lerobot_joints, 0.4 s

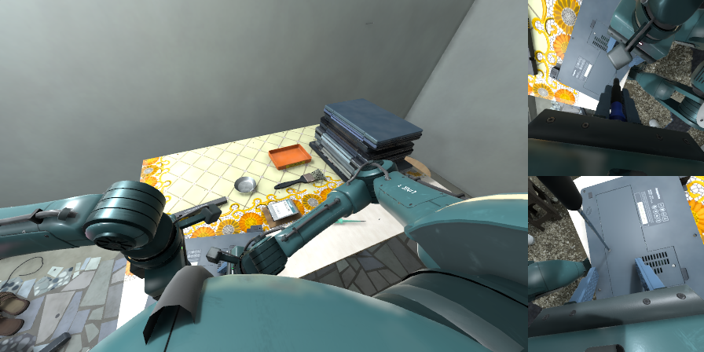R joints 59 31 -108 126 28 -51 35, 264 32 39, 15 55 -82, 97 -25 1, 66. L joints 79 31 -85 136 83 -97 19, 266 77 190, 1 0 -100, -100 -7 -1, 17. Torso joints 382. Base. Head -20 45. Camera 105 -28 573, 67 -24 -71, -34 -94 0
{"right_j1.pos": 58.9, "right_j2.pos": 31.3, "right_j3.pos": -107.6, "right_j4.pos": 125.9, "right_j5.pos": 28.2, "right_j6.pos": -50.7, "right_j7.pos": 35.0, "right_grip.pos": 60, "left_j1.pos": 78.8, "left_j2.pos": 30.6, "left_j3.pos": -84.7, "left_j4.pos": 136.4, "left_j5.pos": 82.6, "left_j6.pos": -97.0, "left_j7.pos": 19.1, "left_grip.pos": 15, "t1.pos": 382.0, "forward.pos": 0.0, "left.pos": 0.0, "turn_left.pos": 0.0, "pan.pos": -20.1, "tilt.pos": 44.9}

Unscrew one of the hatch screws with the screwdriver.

{"right_j1.pos": 58.8, "right_j2.pos": 31.2, "right_j3.pos": -107.5, "right_j4.pos": 125.7, "right_j5.pos": 27.8, "right_j6.pos": -51.0, "right_j7.pos": 35.1, "right_grip.pos": 60, "left_j1.pos": 76.0, "left_j2.pos": 30.3, "left_j3.pos": -82.9, "left_j4.pos": 136.5, "left_j5.pos": 81.4, "left_j6.pos": -98.7, "left_j7.pos": 76.8, "left_grip.pos": 0, "t1.pos": 381.0, "forward.pos": -0.1, "left.pos": 0.0, "turn_left.pos": 0.0, "pan.pos": -20.1, "tilt.pos": 44.9}
